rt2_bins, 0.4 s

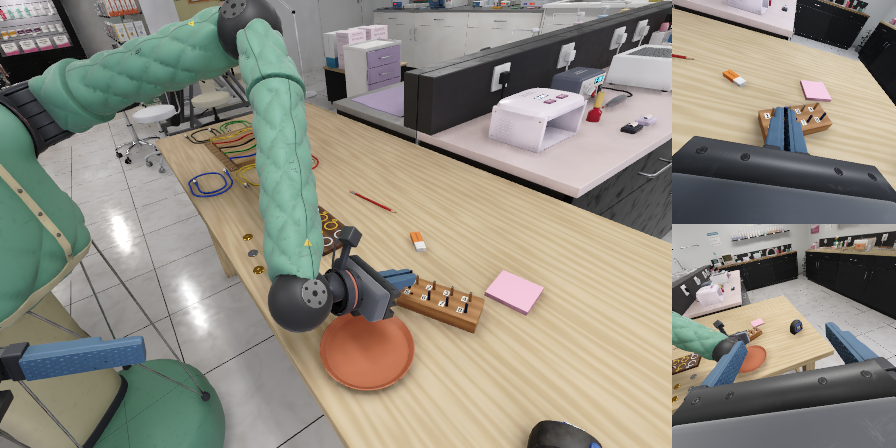R 691 -366 301, 89 40 -22, 43 -90 8, 110. L 887 -6 81, 71 60 -37, 65 -76 1, 4. Camera 865 -447 511, -16 80 -57, 99 13 -10

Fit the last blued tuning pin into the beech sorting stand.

0 128 128 128 128 128 128 0 131 131 116 137 118 135 255
